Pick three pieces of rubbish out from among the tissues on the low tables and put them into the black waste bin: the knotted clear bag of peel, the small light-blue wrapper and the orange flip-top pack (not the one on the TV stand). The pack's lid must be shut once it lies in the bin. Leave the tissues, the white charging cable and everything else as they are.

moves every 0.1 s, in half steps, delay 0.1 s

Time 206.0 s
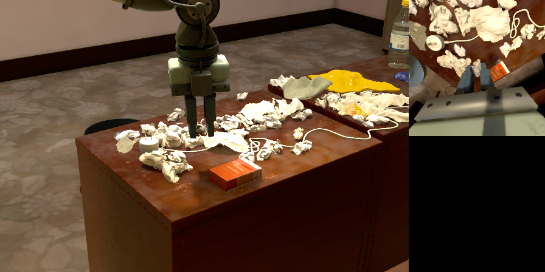C525 R498601478504600503599495516019e473536474

R538500606500484500500
R540500608500486500500
R540500606500486500500
R540500608500486500500
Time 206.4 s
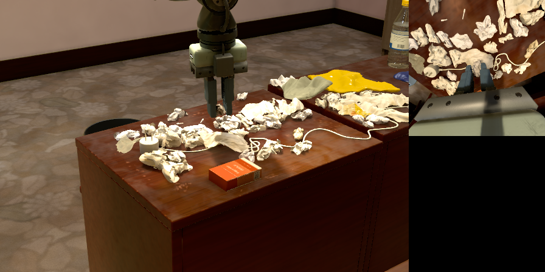C525 R506601501505600503596495526019e482536495

R540500606500486500500
R540500606500486498500
R542500610500484498500
R540500610500486500500
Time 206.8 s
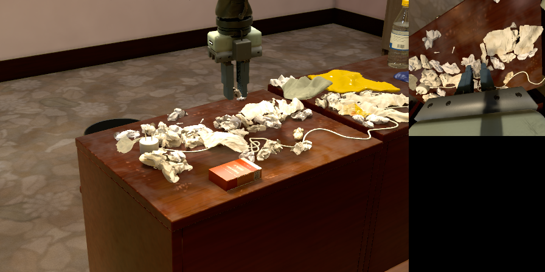C525 R515601523505600503593495536019e491537515

R537506598500488500500
R531512583500488500500
R522524559
R513534536500496500500
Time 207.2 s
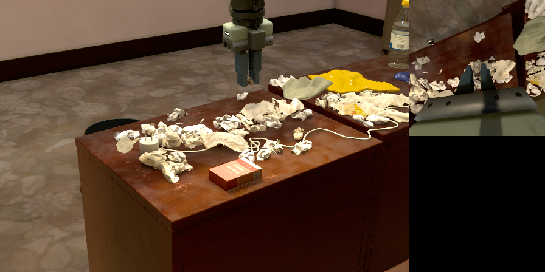C525 R522603543504600502589495545019e499540532

R506542515
R503546506500498500500
R500546500
R500538500500500500527
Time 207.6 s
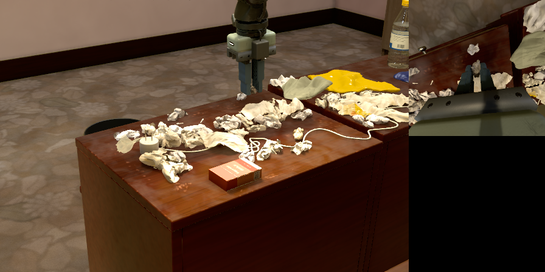C525 R523613546504600502589495546019e500548534

R500524500
hold
hold
hold
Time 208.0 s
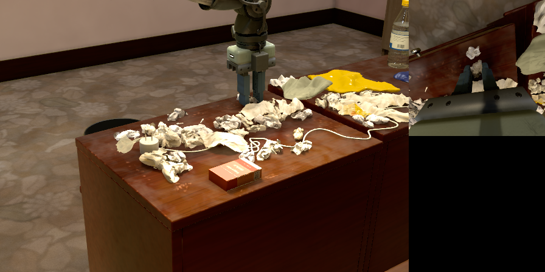C525 R523616546504600502589495546035e500551534

hold
hold
hold
R500480500
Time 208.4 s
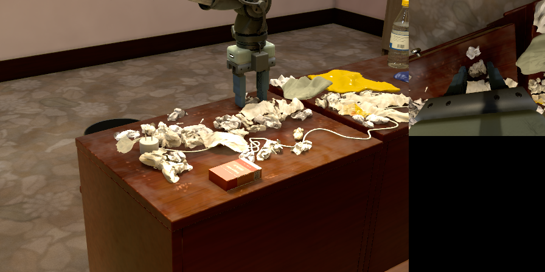C525 R523616546504600502589495546046e500551534

R500460500
R498450500
R500456500
R500472500
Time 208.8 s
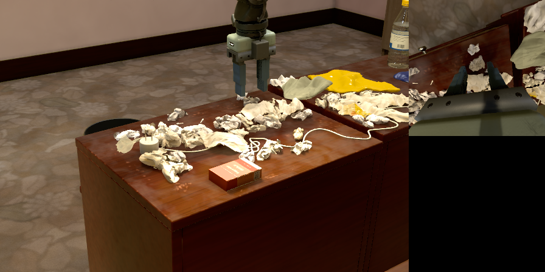C525 R523607546504600502589495546046e499543534

R500490500
hold
hold
R498498486503508496520
R494494467507516495500
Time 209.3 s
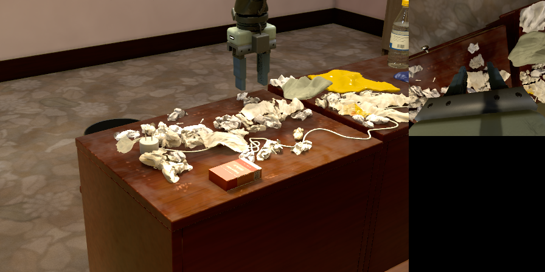C525 R523606546504600502589495546046e499541533

R489490446509524493500
R489488432509532491500
R488488426511534491500
R488488426513534492500
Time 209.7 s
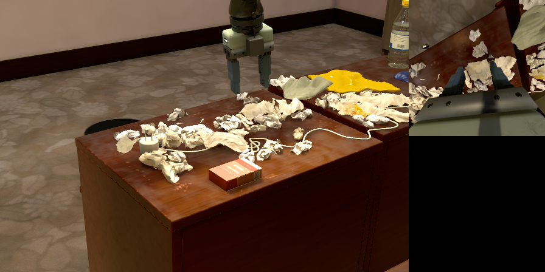C525 R521604534511599507595488527066e492539518

R486488423513536492500
R486488425513536492500
R488490424515534492500
R488492426517534494500
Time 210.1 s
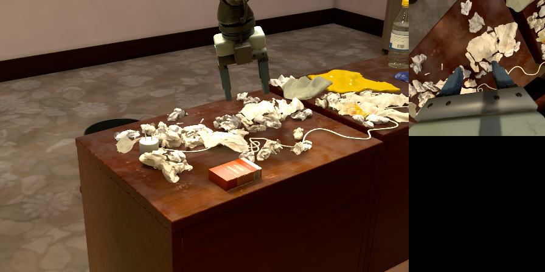C525 R518601518519597513598480500066e484538500

R488492426517534494500
R488492424517534494500
R486494425517534494500
R486496425519534496500
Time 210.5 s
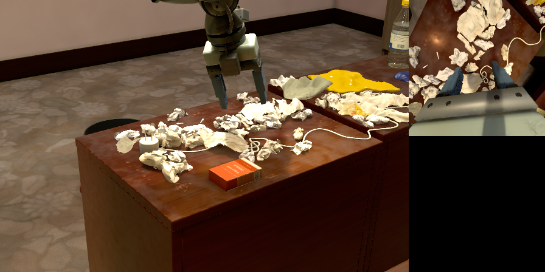C525 R516600502528594520594478474066e476538482

R486498423519534496500
R488498424521532497500
R486498423521532497500
R488498426521532497500
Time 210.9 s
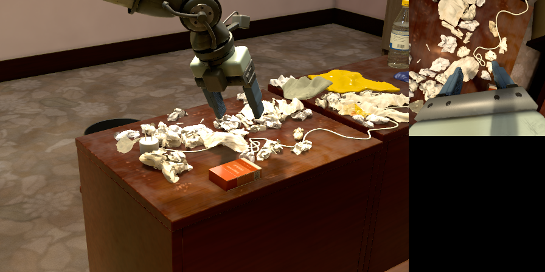C525 R513599486535590526584481449066e469539465

R486500425520532499500
R486502425522530499500
R487502428522528499500
R489502430522528499500
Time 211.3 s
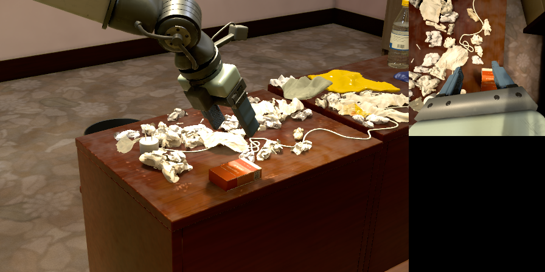C525 R510599469544584532568492427066e462541449

R489502444518522500500
R493500461512516500500
R497500479506508499500
hold
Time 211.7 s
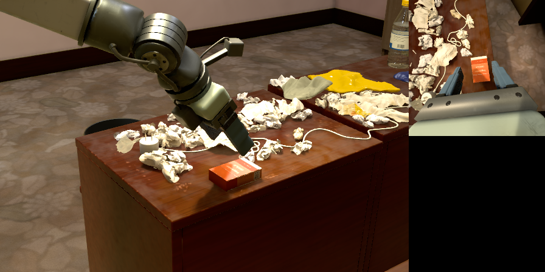C525 R508599460548581534559499419066e458543440

hold
hold
R511518508
R522538515
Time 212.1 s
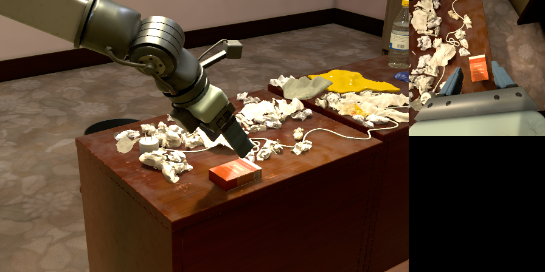C525 R509600460548581534559499419066e458544440

R526550518
R520548515
R513546510
R507538505
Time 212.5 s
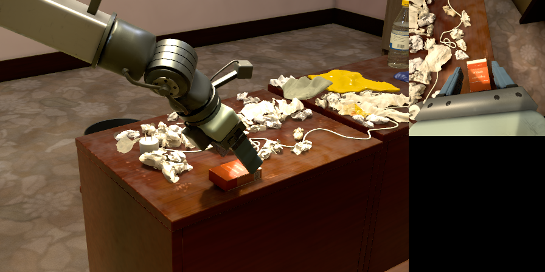C525 R513611463548581534559499419066e463554443

R504522503
hold
hold
R498500498500502502497
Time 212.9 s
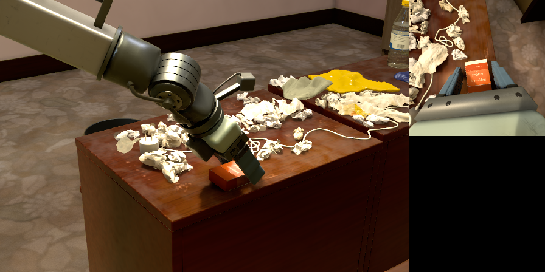C525 R514614464548581534559499419066e464556443

R498500498500502502496
R500500500500500500500
hold
hold
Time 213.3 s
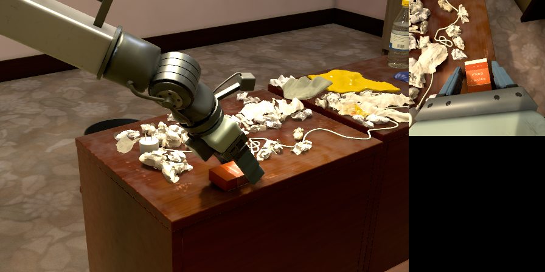C525 R514614464548581534558500419062e464556443

R500500500500500500497
hold
R500500500500500500497
hold
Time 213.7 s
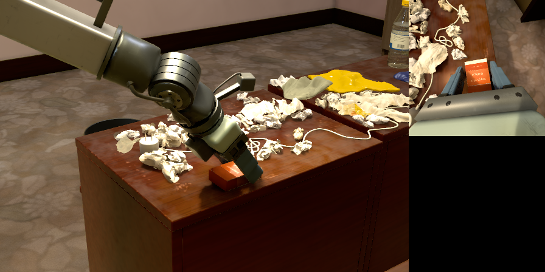C525 R514614464548581534558500419056e464556443

R500500500500500500497
hold
R500500500500500500497
hold
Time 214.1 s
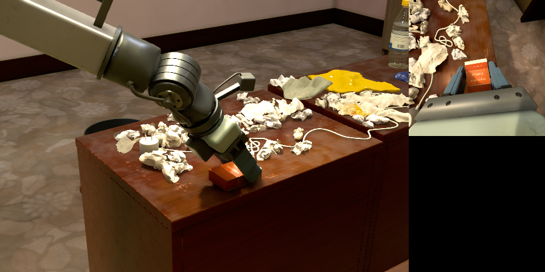C525 R514614464548581534558500419050e464556443

R500500500500500500497
hold
hold
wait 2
R500484500
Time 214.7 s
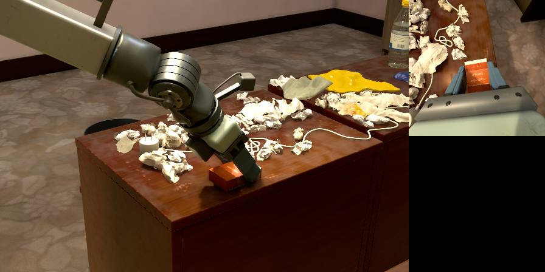C525 R514614464548581534558500419048e464556443

R500468500
R500450500
R500440500
R497432506
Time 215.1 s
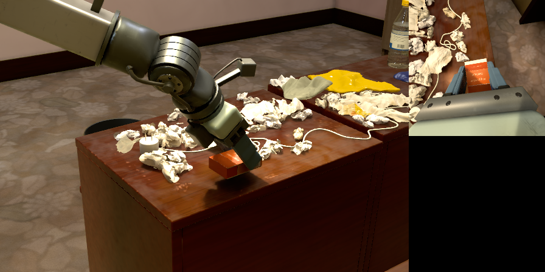C525 R514604464548581534558499419048e463548443

R494436511
R494446513
R494462513
R497482508
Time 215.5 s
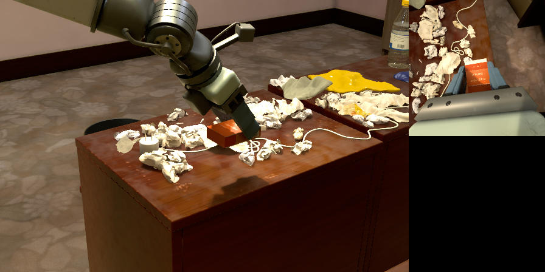C525 R512593466548581534558500419048e462538445

R499494504
hold
hold
R489498523500498500500
R476496547498496500500
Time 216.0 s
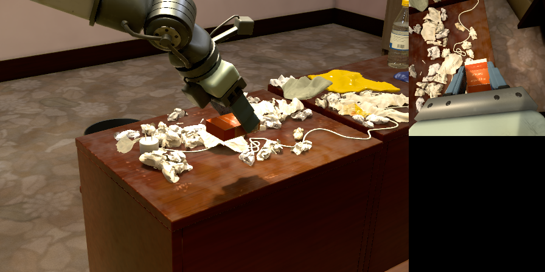C525 R511592470548581534559499419048e461537447

R462494574496494501500
R455492593496494501500
R450492604496492501500
R448492606496490499500
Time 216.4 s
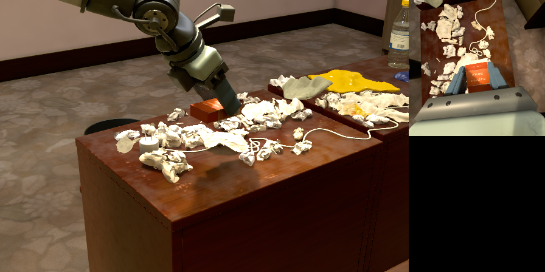C525 R503591486546582534562497422048e454535462

R448494606498490500500
R450496602498492500500
R450498604498492502500
R450500606498492500500
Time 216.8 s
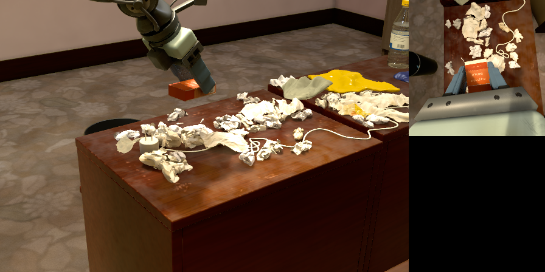C525 R492590508544583535567496426048e445533481

R450504604498492500500
R450508602498490500500
R452512605498490500500
R452518605498490500500
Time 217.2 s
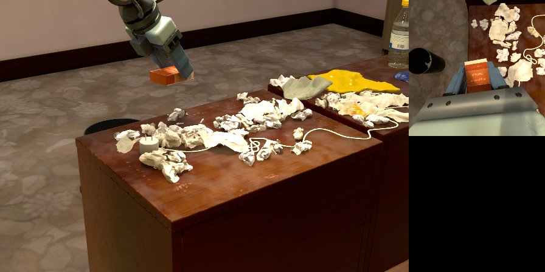C525 R481591530542584536572494431048e436534500

R452524605498492500500
R452528601500492500500
R454534601500490500500
R454542601498490500500
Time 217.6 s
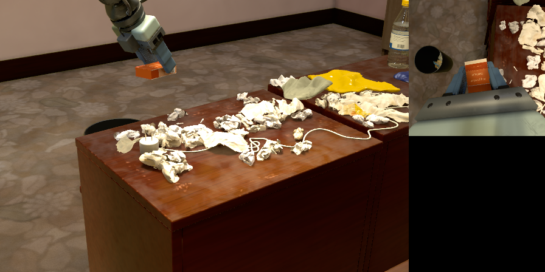C525 R471597552540584537576493435048e429539518

R457548597498492500500
R459550593498492502500
R460556591498492502500
R460562589498490502500
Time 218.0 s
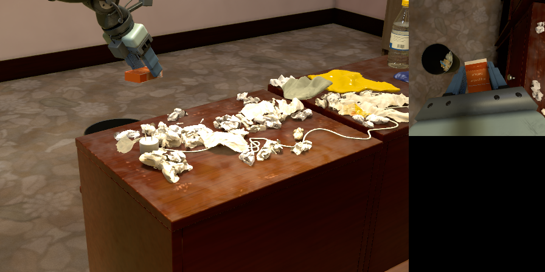C525 R463608572537585537580491440048e424549536

R460568589497490504500
R465570584496492503500
R465576580495492505500
R465580578495492505500
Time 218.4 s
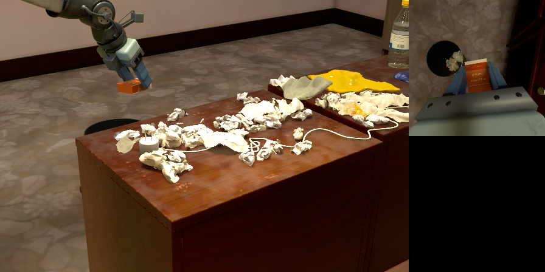C525 R454625592532587537584492446048e420562553

R468580574493492505500
R468584572493494507500
R468588570493494507500
R469590568495492507500
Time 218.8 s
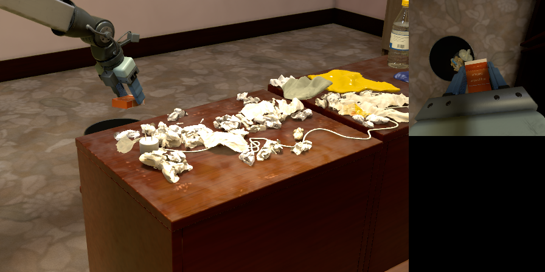C525 R448640605527590534586493450048e418577569

R469596565493492509500
R471596563493494509500
R474598557493494509500
R475598551493494509500
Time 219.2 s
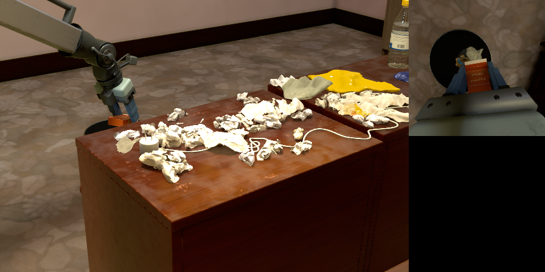C525 R441664620519593530589496455048e417594584

R478602547492494511500
R478604542492496511500
R483606536494496511500
R486602530494496511500
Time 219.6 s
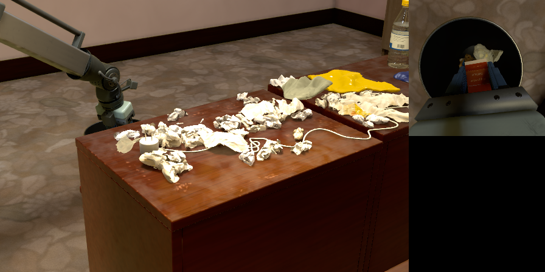C525 R437683628512596526591500458048e419614596

R489582519497496510500
R494558511497498506500
R497530504499498504500
hold
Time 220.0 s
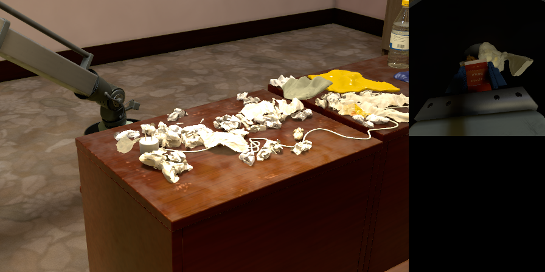C525 R436696631507597525591504460048e421626600

R500500500500500500500
hold
hold
R500500500500500500521
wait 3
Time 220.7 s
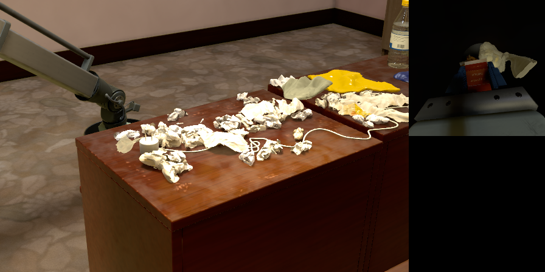C525 R436696631507597525591504460048e421626600

hold
hold
hold
hold
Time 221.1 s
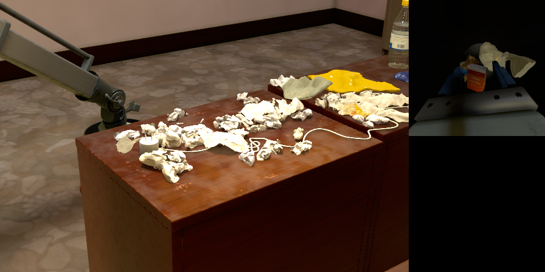C525 R436696631507597525591504460069e421626600

hold
hold
hold
R503480504
R507458511500500498500
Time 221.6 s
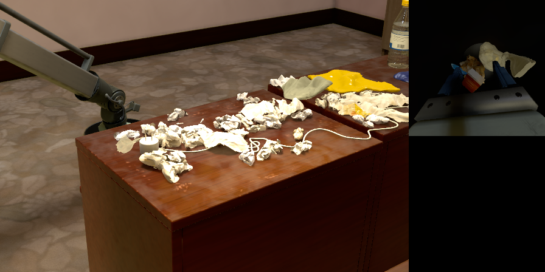C525 R436696631506597525591504460069e421625600

R508432513503498494500
R506416513503498494500
R507404507503498492500
R506400503505498493500
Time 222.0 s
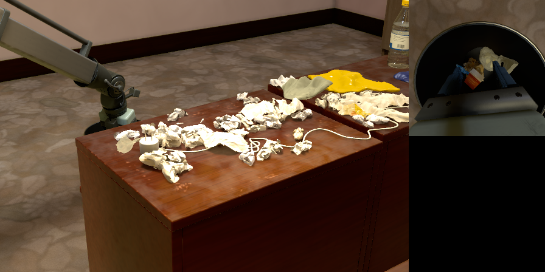C525 R437681633509596526592502460069e420610601

R502396498505498491500
R499400496506496489500
R497400496508496485500
R495412493510496485500
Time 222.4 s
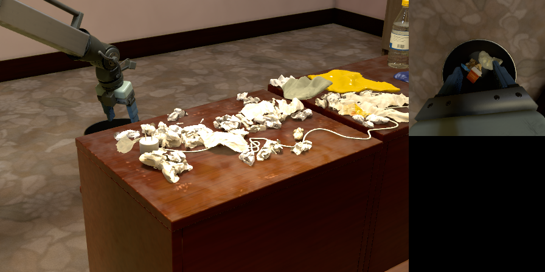C525 R438660633516594530593496463069e416591597

R497428494508496485500
R499452496506496487500
R498476498
R500492500502500498500
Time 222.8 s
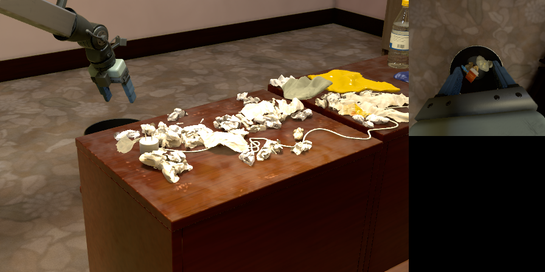C525 R437646632524590536593489465069e411582593

hold
hold
hold
hold
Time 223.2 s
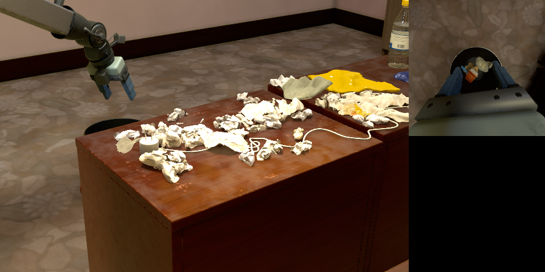C525 R437646632525590536593489465069e411582593

hold
hold
hold
hold
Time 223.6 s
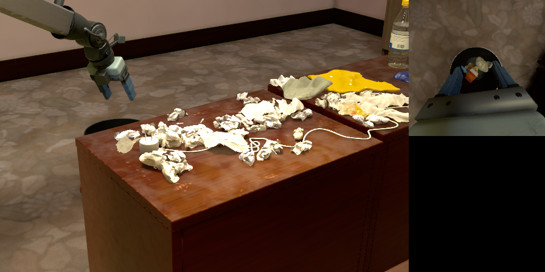C525 R437646632524590536593489465069e411582593

done
